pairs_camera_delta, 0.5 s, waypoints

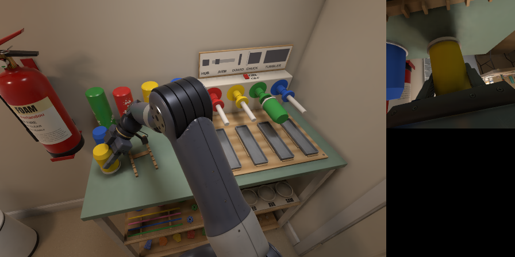R -326 111 685, -64 74 20, 55 62 -56, 59. Base. Head -12 44. Camera 637, 0 -72 -70

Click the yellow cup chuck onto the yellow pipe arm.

position x=+153 y=-31 z=-31 rotation rx=+28.4 ry=-4.5 rz=-10.8 grip=-10 | base forward=+0 left=+0 turn_left=+0.0
